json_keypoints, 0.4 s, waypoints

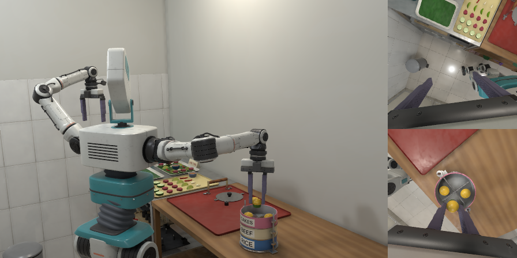R 148 -605 1020, -15 -3 -99, 24 -97 -1, 38. L 298 396 1285, 0 0 -100, 0 -100 0, 128. Base. Camera -1226 -1109 1568, 86 49 -17, 49 -87 -3
{"right": {"points": [165.5, -601.3, 1139.1, 140.7, -576.4, 1020.7, 154.8, -633.1, 1020.2]}, "left": {"points": [298.2, 395.7, 1405.3, 298.4, 321.5, 1285.4, 298.3, 469.5, 1285.2]}, "base": [0.0, 0.0, 0.000]}

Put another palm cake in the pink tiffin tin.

{"right": {"points": [149.9, -609.1, 1119.9, 124.0, -585.1, 1001.6, 138.5, -641.5, 1001.3]}, "left": {"points": [298.5, 395.4, 1405.3, 298.7, 321.3, 1285.3, 298.6, 469.3, 1285.2]}}
